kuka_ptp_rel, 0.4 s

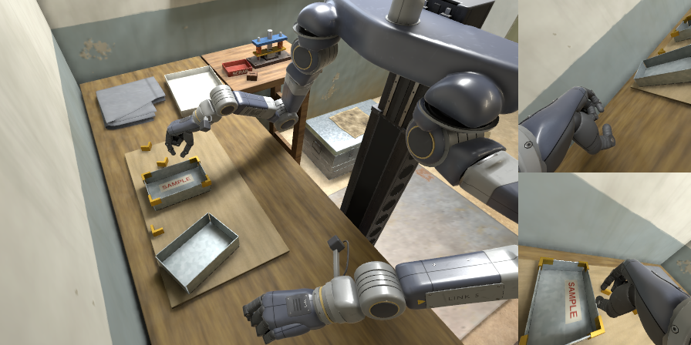R joints 73 23 -71 115 -1 -77 43, 497 -313 106, 28 3 -96, 80 -56 22, 5, tips 15 31 123, 16 60 124, 6 43 74, -9 40 66, -21 39 59. L joints 81 88 -112 108 68 -13 14, 504 268 130, 31 -15 -94, -85 40 -34, 14, tips 18 -26 106, 17 -68 108, 6 -44 74, -10 -40 66, -21 -39 59. Torso joints 567. Base. Camera 609 437 761, -33 -60 -72, -88 48 0

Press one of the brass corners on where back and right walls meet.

R: PTP_REL {A1 -1.00, A2 2.69, A3 5.40, A4 -2.97, A5 -5.47, A6 -6.73, A7 7.38}
R: GRIP(8.5)
R: SET_index({index_x -0.6, index_y 1.5, index_z 0.5})
L: PTP_REL {A1 0.01, A2 -0.12, A3 0.02, A4 -0.01, A5 -0.13, A6 -0.06, A7 0.02}
L: GRIP(14.6)
